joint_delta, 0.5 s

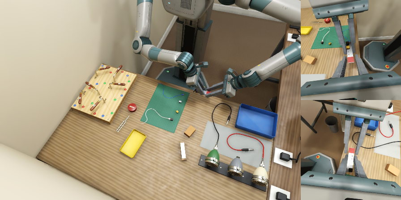R joints 44 -13 -72 89 -128 84 -22, 387 324 92, -14 45 -88, 96 30 0, 23. L joints 70 89 -112 121 -64 28 -75, 375 358 85, 19 -64 -75, -96 -28 0, 34. Torso joints 800. Camera 1049 487 1056, -40 -35 -85, -56 83 -8

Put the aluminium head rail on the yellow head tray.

R500500500500500500500477 L492498496492539486452466
